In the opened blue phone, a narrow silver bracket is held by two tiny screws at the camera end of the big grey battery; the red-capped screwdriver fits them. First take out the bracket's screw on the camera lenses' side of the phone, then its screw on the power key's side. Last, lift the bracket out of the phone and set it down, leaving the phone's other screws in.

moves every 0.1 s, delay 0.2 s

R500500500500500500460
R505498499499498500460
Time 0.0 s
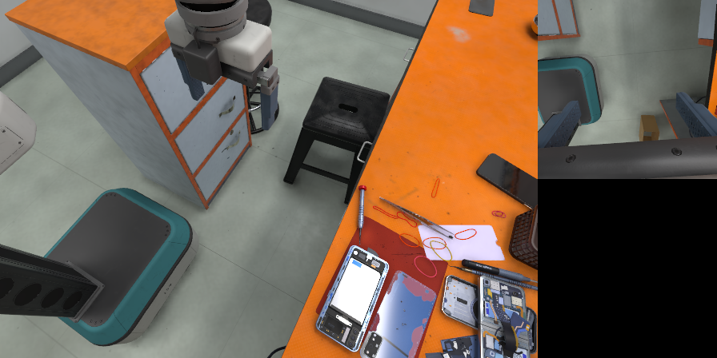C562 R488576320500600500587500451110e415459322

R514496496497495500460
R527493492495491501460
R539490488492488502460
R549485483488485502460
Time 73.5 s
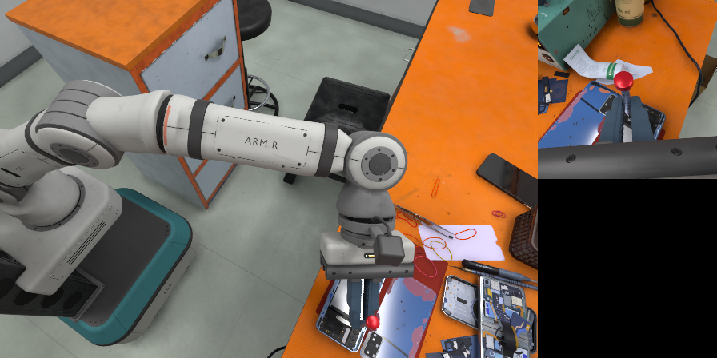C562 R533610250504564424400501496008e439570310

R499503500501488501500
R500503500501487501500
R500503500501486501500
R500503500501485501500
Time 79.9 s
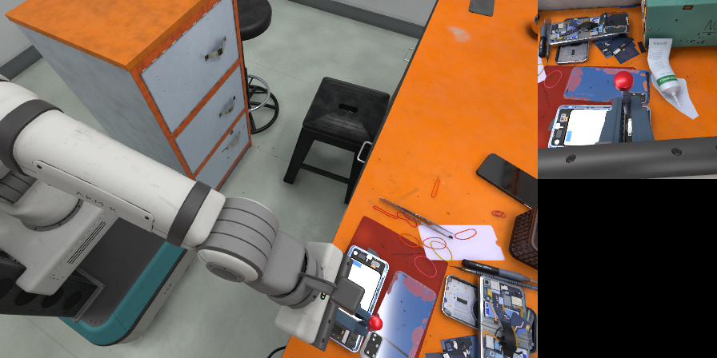C562 R534608250566565462450500413008e411544304

R500501499500529500500
R500500499499532499500
R500501499499538499500
R500502499499543499500
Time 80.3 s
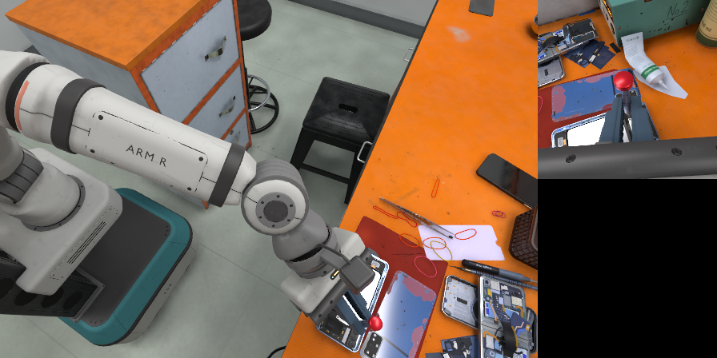C562 R534608249549566443424500435008e416547307

R500503500500539500500
R500502500500532500500
R499501500500527500500
R499503501500518500500
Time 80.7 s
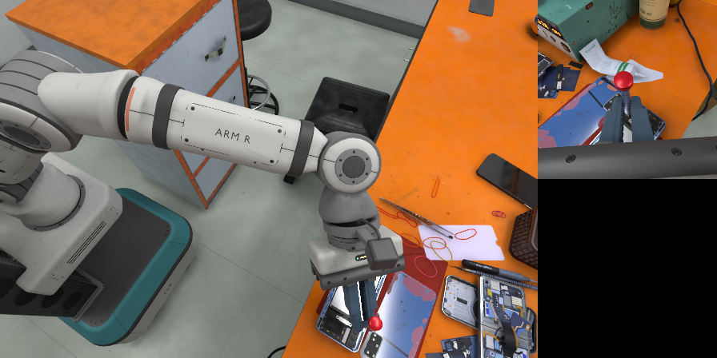C562 R533609249508565425401500489008e437567310

hold
R499499500
hold
hold
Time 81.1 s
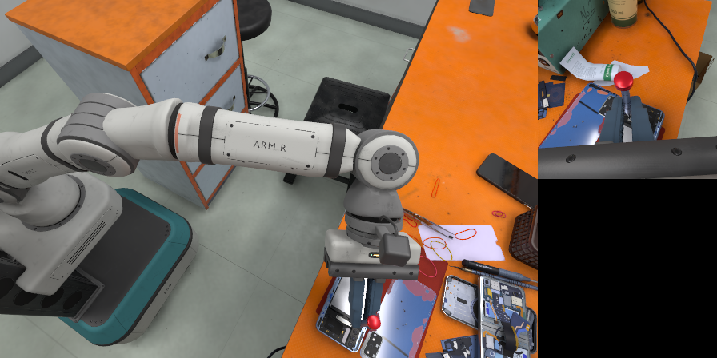C562 R533610250496565424400500505008e444578309

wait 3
R500502500
R500505500500499500500
R500504500500496500500
R499503500500492500500
R499503500500490500500
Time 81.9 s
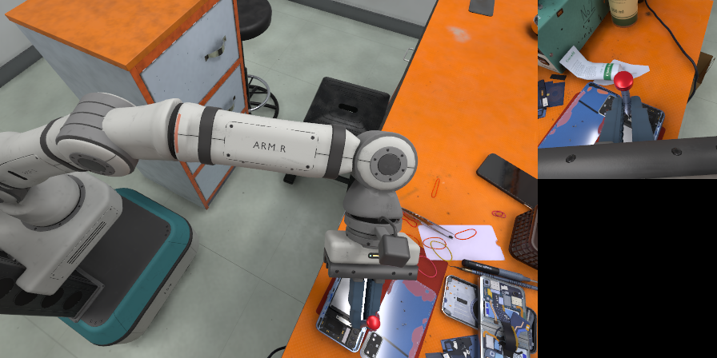C562 R533610250497565424400500505008e443577309

R499503500501489501500
R500503500501488501500
R500503500501488501500
R500503500501487501500
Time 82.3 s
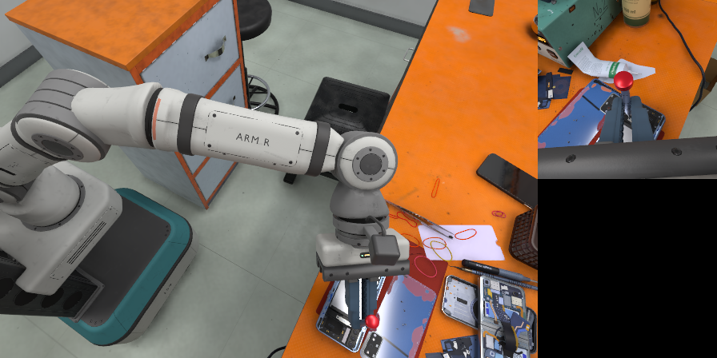C562 R533610250507564424400501491008e437568310

R500503499501486501500
R499502499501485501500
R499502499501484501500
R500502499500483501500
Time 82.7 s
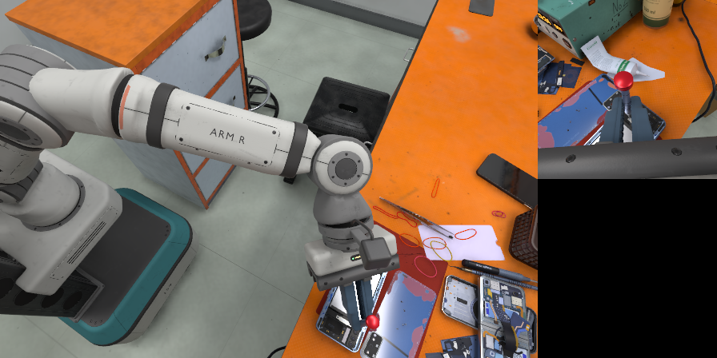C562 R533610250521564426404500473008e430559310

R500502499500481500500
R500502499501480500500
R500502499501480501500
R500502500500481501500
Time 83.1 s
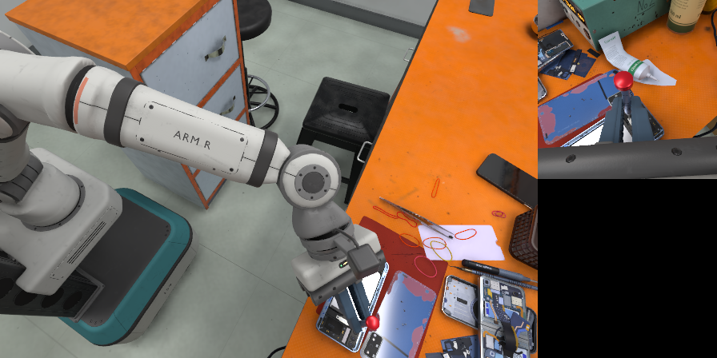C562 R533610249538564434413500450008e422552309

R500502500500482501500
R500502499500483501500
R501502499500485501500
R500502499500487501500
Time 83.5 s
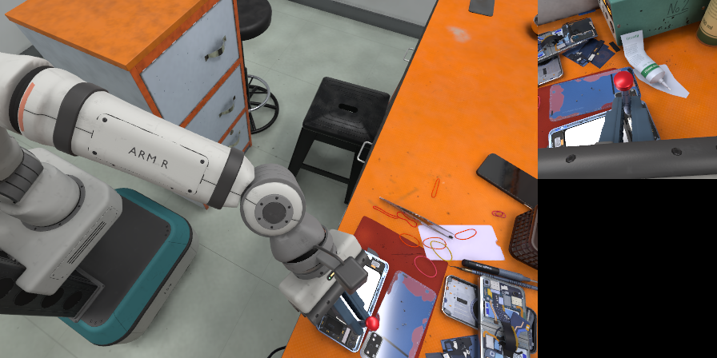C562 R533610249556565448432500426008e414546306

R500502500500488501500
R500502500500488501500
R501502500500489501500
R500502499500490501500
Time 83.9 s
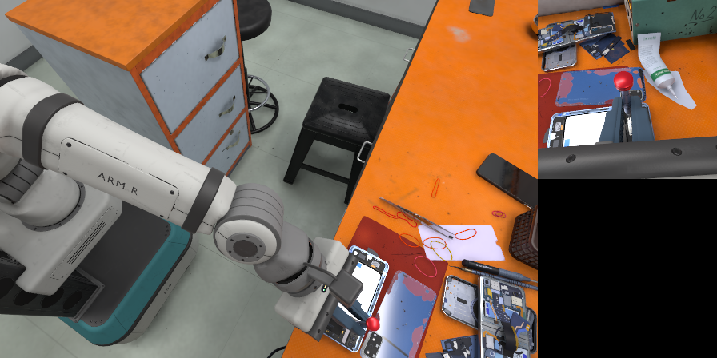C562 R534610249564565459446500416008e412545304

R500502499500490500500
R500502500500489500500
R501502500500489501500
R501502500500489501500
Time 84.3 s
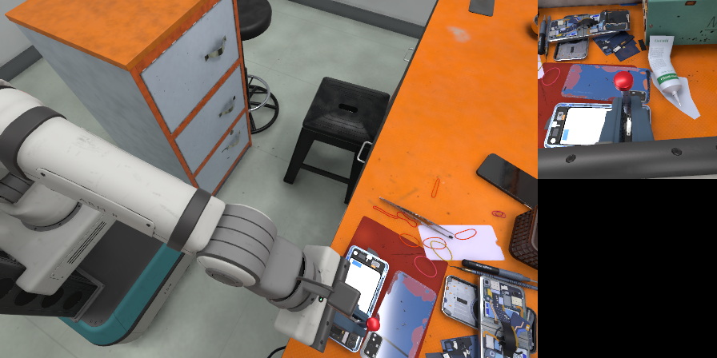C562 R534610249570564469459500409008e410544302

R500502500500489501500
R500502500501489501500
R500503500501488501500
R501503500500486501500
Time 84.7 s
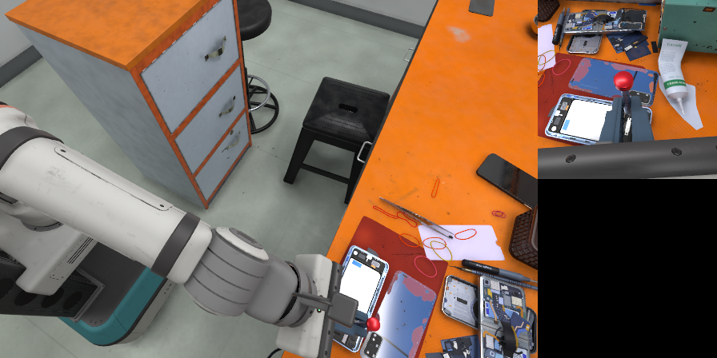C562 R534610249574564480474500403008e409544299

R501503500500485501500
R501503500500484501500
R501503500500482500500
R501502500500480500500
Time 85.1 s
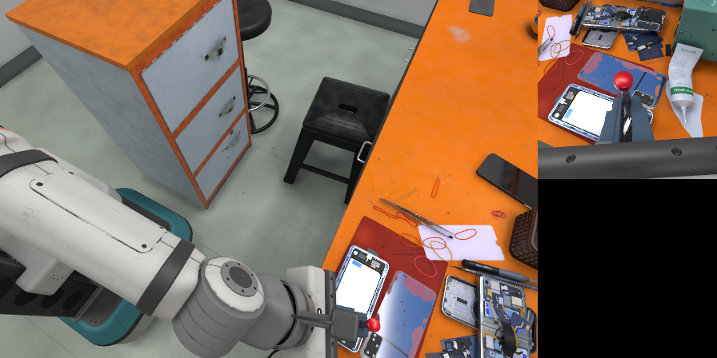C562 R534610249576565494493500400008e410546295

R501502500500480501500
R501503500500480501500
R500503500500481500500
R500503500500482500500
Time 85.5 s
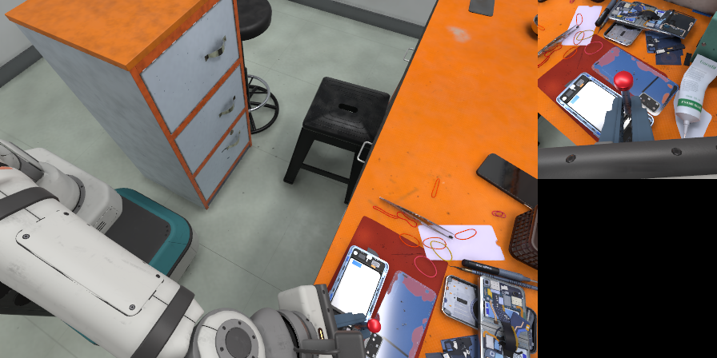C562 R534610249575565515519500402008e413551289

R501503500499483501500
R501503500499484501500
R500503500500485501500
R500503500500486500500
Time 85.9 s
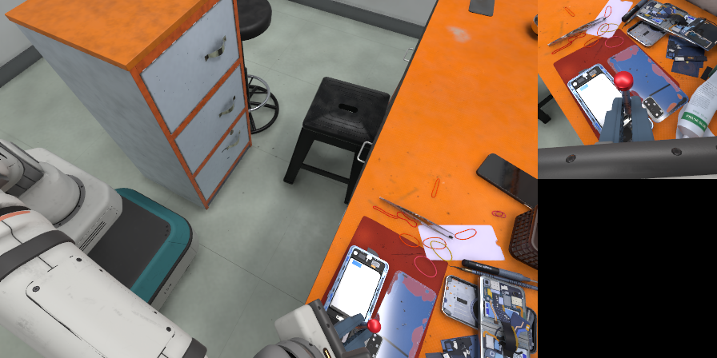C562 R534610249568565535546500411008e419560280

R500503500500487501500
R500503500500488501500
R500503500500489501500
R500503501500490500500
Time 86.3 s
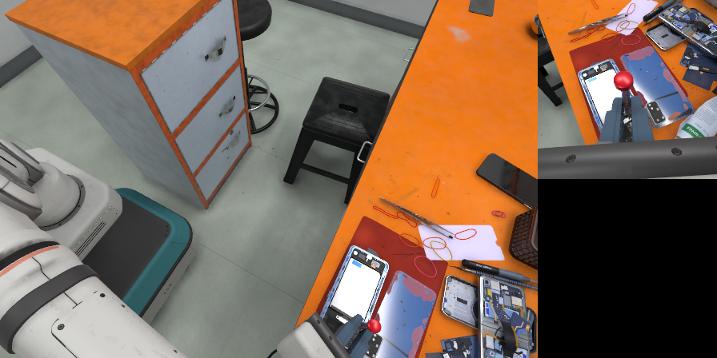C562 R534610249561565546561500421008e422567276

R501502501499490500500
hold
hold
hold
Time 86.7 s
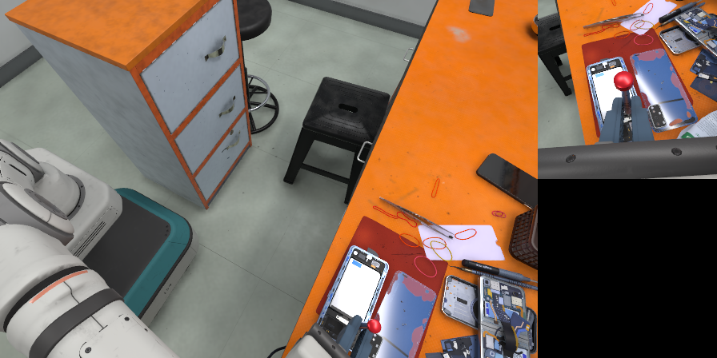C562 R534610249553565555572500430008e427577272

R501500500
R501497500500501501500
R501496501500509500500
R500495501500518500500
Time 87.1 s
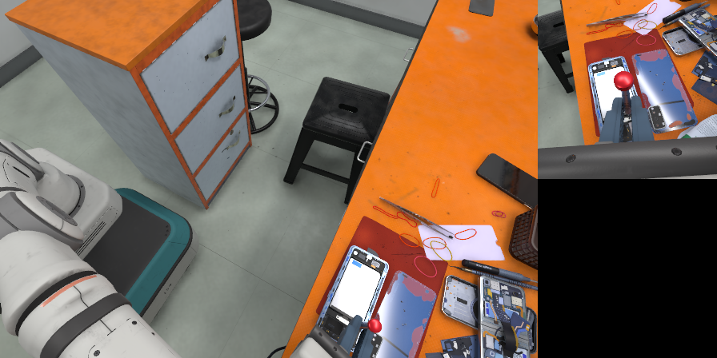C562 R534610249552565555573499432008e428579271

R498495501500524500500
R500498500500531500500
R500498500499539500500
R498498500499541500500
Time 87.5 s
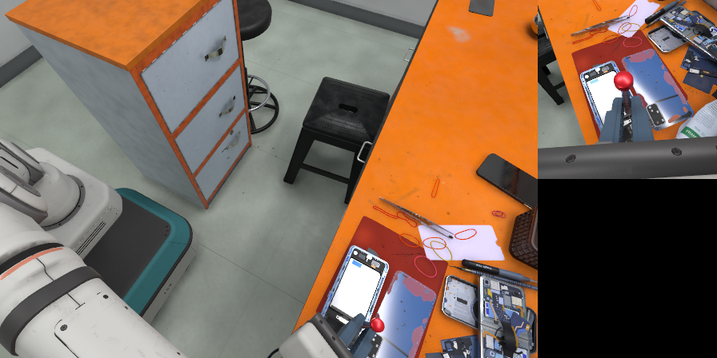C562 R534608249565565540552500415008e418560281

R498499500499537500500
R499500499500532500500
R500499500500529500500
R500499500500526500500
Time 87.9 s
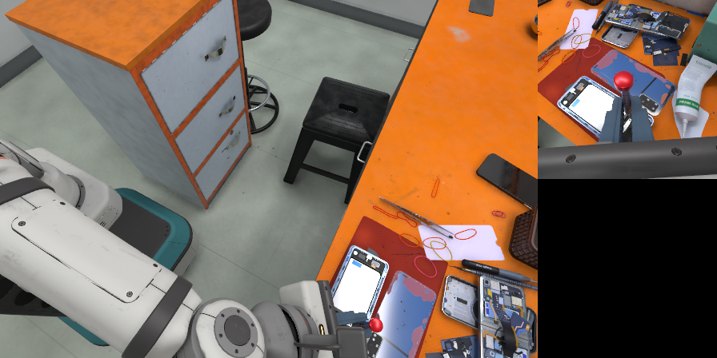C562 R534608249576565504506500400008e411548292

R501499501500522500500
R500499500500520500500
R500500500500519500500
R500499500500519500500
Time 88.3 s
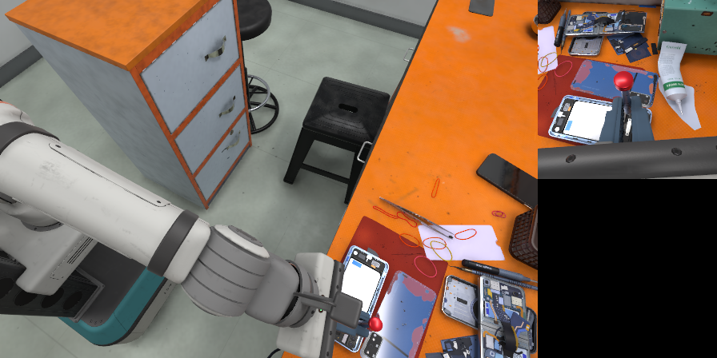C562 R534608249572565477469500405008e409544300

R500500499500522500500
R500501499500526500500
R500501499499529500500
R500499499499532499500
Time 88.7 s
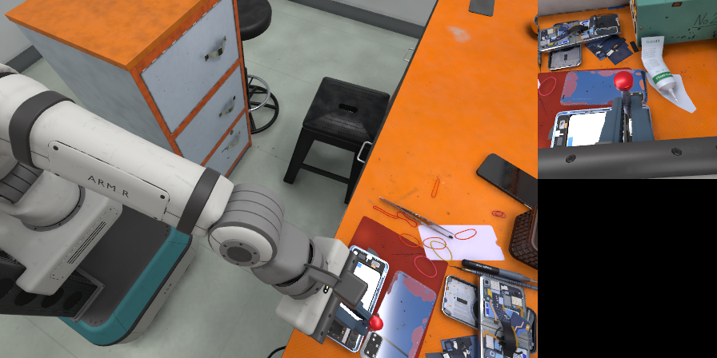C562 R534608249562566458444500417008e412545304

R500500499499538499500
R500502500500543499500
R500503500500540500500
R500503500500533500500
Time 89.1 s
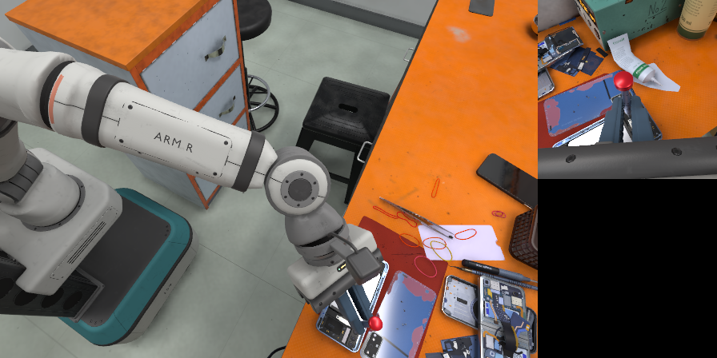C562 R533608249532565431409500458008e428556309

R499502500499527500500
R499503500499517500500
R499502500500507500500
R499499500
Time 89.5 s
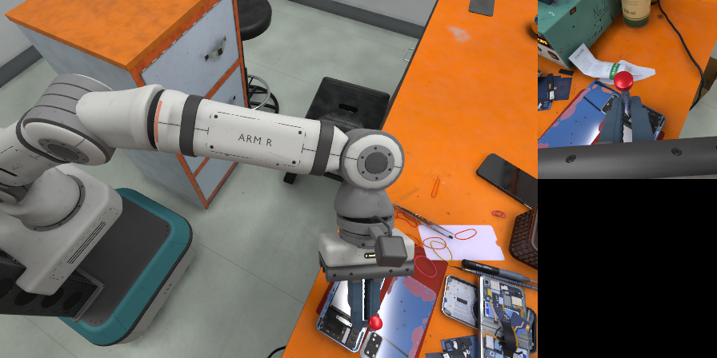C562 R533609250501565424400500499008e441573309

hold
hold
hold
hold
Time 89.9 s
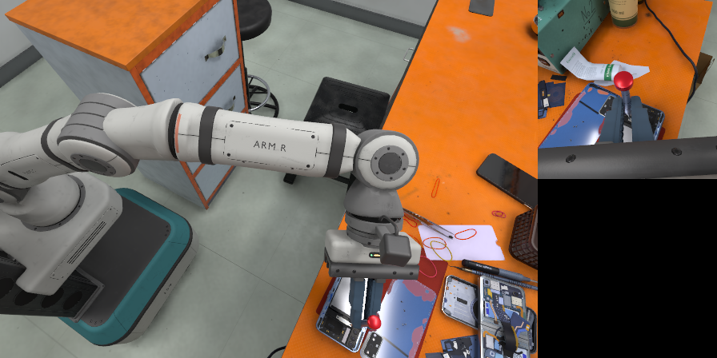C562 R533610250496565424400500505008e444578309

hold
R500502500
R500505500
R500504500500496500500
R499503500500492500500
R499503500501490500500
R499503500501489501500
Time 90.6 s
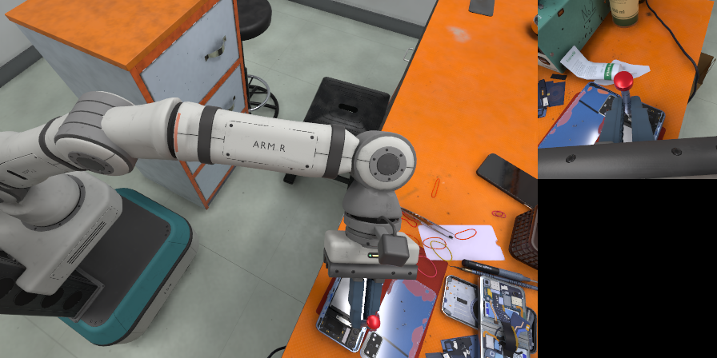C562 R533610250498565424400500503008e443576309

R499503500501488501500
R499503500501488501500
R499503499501487501500
R500503499501486501500
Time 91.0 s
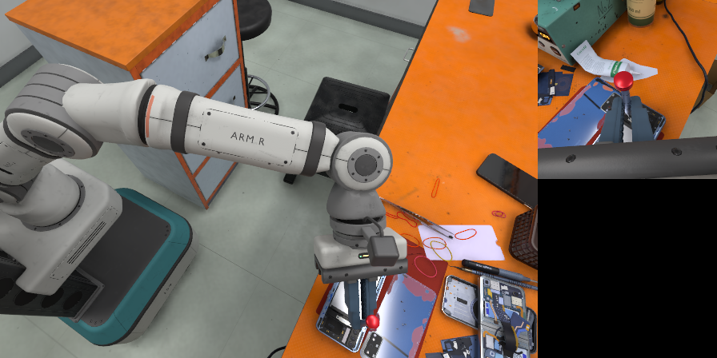C562 R533610250510564424401501487008e435565310

R500502499501485501500
R500502499500484501500
R500502499500482501500
R500502499500481501500
